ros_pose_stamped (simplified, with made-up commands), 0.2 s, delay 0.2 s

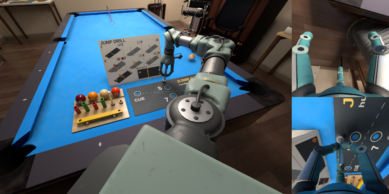R 273 -714 77, -1 4 -100, -31 95 4, 7, tips 0 -9 146, 10 7 146, -11 6 146. L 396 238 225, 0 0 -100, 0 -100 0, 142, tips 0 82 147, 71 -41 147, -71 -41 147. Base. Head -60 47. Camera 64 -71 555, 34 -59 -73, -87 -50 0
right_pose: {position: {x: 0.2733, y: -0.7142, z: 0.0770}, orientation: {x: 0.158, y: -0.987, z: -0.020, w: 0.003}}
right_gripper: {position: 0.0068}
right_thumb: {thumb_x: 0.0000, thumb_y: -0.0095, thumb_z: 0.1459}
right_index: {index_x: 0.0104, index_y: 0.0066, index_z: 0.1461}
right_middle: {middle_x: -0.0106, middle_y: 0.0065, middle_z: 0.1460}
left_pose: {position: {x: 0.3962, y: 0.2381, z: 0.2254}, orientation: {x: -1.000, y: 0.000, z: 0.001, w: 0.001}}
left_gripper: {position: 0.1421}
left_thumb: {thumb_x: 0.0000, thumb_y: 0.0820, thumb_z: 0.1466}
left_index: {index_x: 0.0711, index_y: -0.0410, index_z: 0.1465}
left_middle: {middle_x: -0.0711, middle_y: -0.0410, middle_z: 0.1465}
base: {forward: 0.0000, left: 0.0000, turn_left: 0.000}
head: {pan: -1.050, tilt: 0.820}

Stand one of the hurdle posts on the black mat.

right_pose: {position: {x: 0.2736, y: -0.7144, z: 0.0635}, orientation: {x: 0.158, y: -0.987, z: -0.019, w: 0.002}}
right_gripper: {position: 0.0000}
right_thumb: {thumb_x: 0.0000, thumb_y: -0.0016, thumb_z: 0.1423}
right_index: {index_x: -0.0004, index_y: 0.0022, index_z: 0.1408}
right_middle: {middle_x: 0.0003, middle_y: 0.0012, middle_z: 0.1400}
left_pose: {position: {x: 0.3963, y: 0.2382, z: 0.2254}, orientation: {x: -1.000, y: 0.000, z: 0.000, w: 0.001}}
base: {forward: 0.0000, left: -0.0001, turn_left: 0.000}
